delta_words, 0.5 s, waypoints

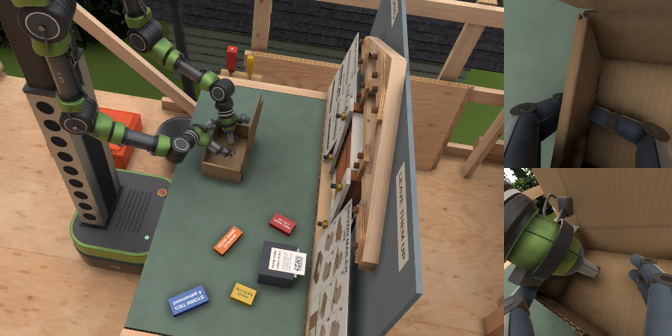R -10 1387 1177, 83 45 33, 26 21 -94, 125, tips 0 -75 144, 12 68 147, -12 68 147. L 36 1447 1243, 34 92 22, -14 27 -95, 3, tips 0 9 124, 12 -11 128, -12 -12 128. Base. Camera 1472, 5 80 60, 100 -6 0

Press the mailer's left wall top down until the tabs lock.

R left 3 down 30 near 3 tipnear 8 tipleft 1 close 14t500537507i500500500m500500500 L left 1 down 7 away 1 tipleft 1 close 3t500490494i500511495m500511495 B500500499
